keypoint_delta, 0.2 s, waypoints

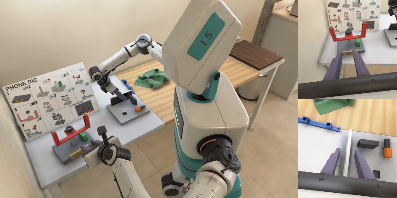R -161 897 1095, 45 84 31, 57 0 -82, 45. L -239 738 589, -57 55 61, 72 -1 69, 33. Base. Camera 954, 0 64 77, 100 0 0

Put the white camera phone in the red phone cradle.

R500499500522501467477501532 L500500499500499501500500502 B500500500
